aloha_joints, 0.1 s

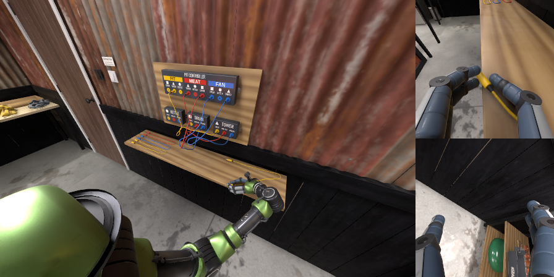R joints 6 -40 132 18 -63 27, 383 -245 737, 85 -24 -47, 23 -63 74, 126, tips 0 -75 146, 12 74 147, -12 74 147. L joints -31 23 87 -61 -85 168, 602 149 874, 3 89 -45, 99 -10 -12, 14, tips 0 16 145, 12 -15 147, -12 -15 147. Torso joints 491. Base. Head 27 34. Camera 110 40 1515, 73 38 -57, 46 -89 0
[-0.535, 0.405, 1.515, -1.061, -1.482, 2.929, 0.11, 0.000, 0.016, 0.145, 0.012, -0.015, 0.147, -0.012, -0.015, 0.147, 0.108, -0.704, 2.304, 0.310, -1.099, 0.476, 1.00, 0.000, -0.075, 0.146, 0.012, 0.074, 0.147, -0.012, 0.074, 0.147, 0.491, 0.000, 0.000, 0.000, 0.478, 0.600]

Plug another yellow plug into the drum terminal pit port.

[-0.541, 0.408, 1.511, -1.059, -1.487, 2.932, 0.12, 0.000, 0.018, 0.145, 0.012, -0.015, 0.147, -0.012, -0.015, 0.147, 0.108, -0.704, 2.304, 0.310, -1.100, 0.476, 1.00, 0.000, -0.075, 0.146, 0.012, 0.074, 0.147, -0.012, 0.074, 0.147, 0.491, 0.000, 0.000, 0.000, 0.478, 0.600]
